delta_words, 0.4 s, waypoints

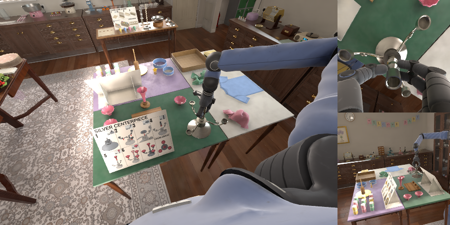R 212 690 584, 3 100 6, 58 -6 81, 21, tips 0 -26 159, 15 17 161, -15 18 161. Base. Head -24 49. Camera 874, -1 76 65, 100 2 0

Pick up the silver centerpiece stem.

R down 7 close 15t500517492i500481487m500482489 B500500500
